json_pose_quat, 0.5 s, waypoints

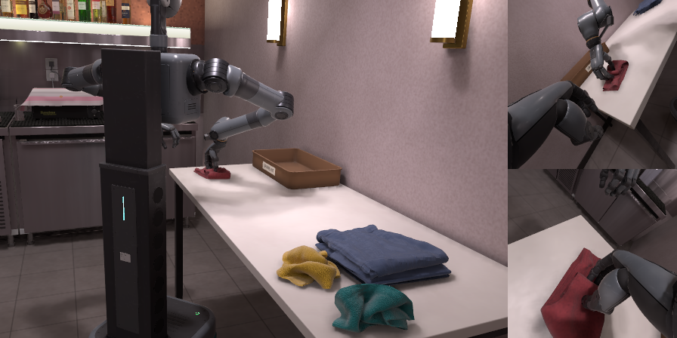R 416 -34 828, -11 -16 -98, 55 81 -20, 28, tips 17 24 124, 25 68 125, 6 70 124, -14 67 121. L 453 228 904, 6 -19 -98, -28 94 -20, 28, tips 17 -25 124, 26 -69 125, 6 -69 124, -15 -69 121. Base. Camera -1387 -1015 1367, 89 38 -25, 40 -91 4
{"right": {"position": [0.416, -0.034, 0.828], "rotation": [0.030, -0.290, -0.952, 0.095], "gripper": 0.028, "thumb": [0.017, 0.024, 0.124], "index": [0.025, 0.068, 0.125], "middle": [0.006, 0.070, 0.124], "ring": [-0.014, 0.067, 0.121]}, "left": {"position": [0.453, 0.228, 0.904], "rotation": [0.016, -0.142, 0.985, -0.101], "gripper": 0.028, "thumb": [0.017, -0.025, 0.124], "index": [0.026, -0.069, 0.125], "middle": [0.006, -0.069, 0.124], "ring": [-0.015, -0.069, 0.121]}, "base": [0.000, 0.000, 0.000]}

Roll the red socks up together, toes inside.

{"right": {"position": [0.413, -0.037, 0.827], "rotation": [0.039, -0.289, -0.949, 0.122], "gripper": 0.000, "thumb": [0.018, 0.041, 0.120], "index": [0.025, 0.057, 0.122], "middle": [0.006, 0.062, 0.124], "ring": [-0.014, 0.061, 0.121]}, "left": {"position": [0.453, 0.228, 0.903], "index": [0.025, -0.069, 0.125], "middle": [0.006, -0.069, 0.125], "ring": [-0.014, -0.069, 0.121]}, "base": [0.000, 0.000, 0.001]}
